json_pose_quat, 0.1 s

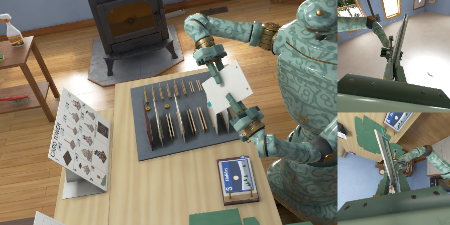R 508 -108 421, 21 75 -63, -94 -2 -34, 24. L 522 -53 382, -12 -88 45, 94 4 33, 6. Base. Camera 1203 674 1257, -37 -64 -67, -77 62 -16
{"right": {"position": [0.508, -0.108, 0.421], "rotation": [0.391, -0.692, 0.580, 0.177], "gripper": 0.024}, "left": {"position": [0.522, -0.053, 0.382], "rotation": [0.670, 0.452, 0.262, -0.527], "gripper": 0.006}, "base": [0.000, 0.000, 0.000]}

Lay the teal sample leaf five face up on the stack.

{"right": {"rotation": [0.391, -0.692, 0.581, 0.176]}, "left": {"rotation": [0.671, 0.451, 0.262, -0.527], "gripper": 0.000}}
